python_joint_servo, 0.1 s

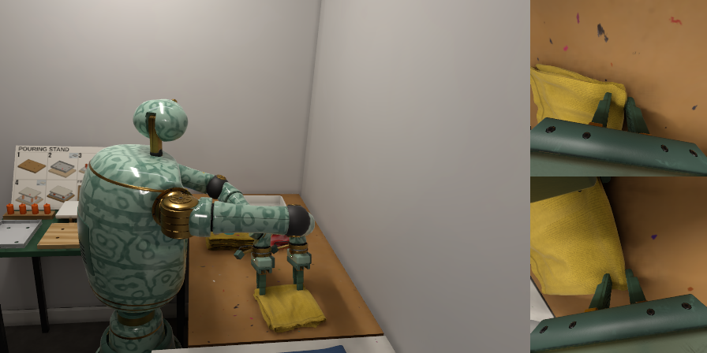R joints 99 26 -120 84 -117 88 -132, 514 -215 18, -6 -25 -97, 24 94 -26, 26. L joints 80 -12 -99 73 101 -77 91, 381 -184 18, -8 -26 -96, 26 93 -27, 26. Torso joints 298. Base. Camera -267 -1227 878, 49 80 -34, 87 -50 7
right.servo_j([1.724, 0.456, -2.100, 1.464, -2.049, 1.537, -2.310])
right.gripper.move(0.026)
left.servo_j([1.397, -0.202, -1.728, 1.271, 1.769, -1.342, 1.594])
left.gripper.move(0.026)
torso.move(0.298)
base.move(0.000, 0.000, 0.000)

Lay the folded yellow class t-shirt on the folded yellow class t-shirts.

right.servo_j([1.723, 0.428, -2.122, 1.439, -2.052, 1.560, -2.317])
right.gripper.move(0.021)
left.servo_j([1.375, -0.174, -1.712, 1.289, 1.745, -1.298, 1.570])
left.gripper.move(0.021)
